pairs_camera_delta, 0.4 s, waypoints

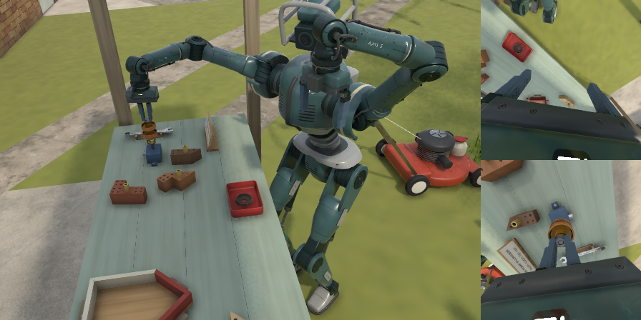R -359 -165 1526, 4 82 57, -100 2 3, 17. L 204 -115 992, 4 82 58, 63 42 -65, 110. Base. Camera 919, -4 -82 -57

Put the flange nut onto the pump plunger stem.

R: position x=+1 y=+0 z=+0 rotation rx=+2.0 ry=+39.4 rz=+27.8 grip=-4 | L: position x=+0 y=+0 z=+0 | base forward=+0 left=+0 turn_left=+0.0
